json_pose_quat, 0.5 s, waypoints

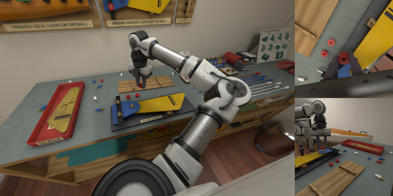R 687 -117 129, 1 0 -100, -72 -69 -1, 27. Base. Camera 248 -23 474, 68 -20 -71, -29 -96 0
{"arm": {"position": [0.687, -0.117, 0.129], "rotation": [0.002, -0.919, 0.394, -0.003], "gripper": 0.027}, "base": [0.000, 0.000, 0.000]}

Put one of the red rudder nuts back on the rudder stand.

{"arm": {"position": [0.630, -0.066, 0.132], "rotation": [0.001, -0.994, -0.107, 0.001], "gripper": 0.000}}
